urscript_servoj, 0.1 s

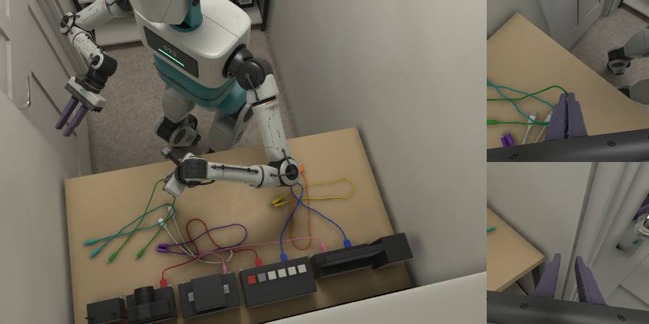R joints 29 44 -49 141 -1 -93 64, 488 -202 949, 86 -7 -50, -8 -100 0, 28. L joints 43 50 -30 117 86 -98 -31, 414 184 938, 6 -42 -90, -99 -13 -1, 3. Torso joints 342. Base. Camera 688 590 2255, -33 -18 -93, -59 81 5
servoj([0.5016, 0.7751, -0.8469, 2.4662, -0.0210, -1.6191, 1.1190]) # right
rq_move(200) # right
servoj([0.7584, 0.8740, -0.5233, 2.0451, 1.5024, -1.7143, -0.5399]) # left
rq_move(250) # left
set_torso([0.342])
set_base([0.000, 0.000, 0.0000])

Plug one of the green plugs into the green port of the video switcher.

servoj([0.6726, 0.9049, -0.5789, 2.1604, 1.4220, -1.6958, -0.5043]) # left
rq_move(255) # left
set_base([0.000, 0.000, -0.0003])
